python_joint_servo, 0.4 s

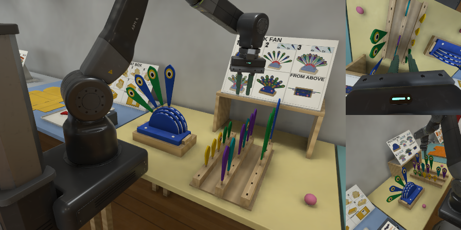R joints 28 37 77 0 66 129, 496 -307 314, 0 0 -100, -39 92 0, 24. Torso joints 536. Base. Camera -319 -504 557, 79 47 -40, 53 -85 3
arm.servo_j([0.492, 0.648, 1.340, 0.003, 1.156, 2.250])
arm.gripper.move(0.024)
torso.move(0.536)
base.move(0.000, 0.000, 0.000)

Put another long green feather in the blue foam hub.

arm.servo_j([0.644, 0.790, 1.180, 0.002, 1.174, 2.436])
